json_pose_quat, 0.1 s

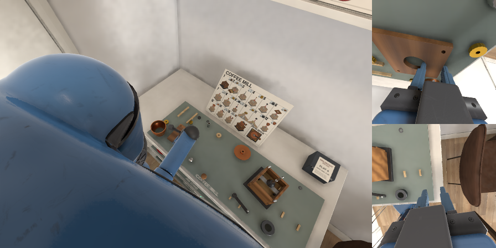R 366 -404 174, 25 2 -97, 9 -100 0, 32. L 363 377 33, -4 45 -89, -100 -8 0, 40. Base. Camera 82 47 882, 40 37 -84, 67 -74 0
{"right": {"position": [0.366, -0.404, 0.174], "rotation": [0.004, -0.991, -0.043, -0.128], "gripper": 0.032}, "left": {"position": [0.363, 0.377, 0.033], "rotation": [0.157, -0.715, 0.660, 0.170], "gripper": 0.040}, "base": [0.000, 0.000, 0.000]}

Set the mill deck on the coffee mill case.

{"left": {"position": [0.364, 0.377, 0.039], "gripper": 0.030}}
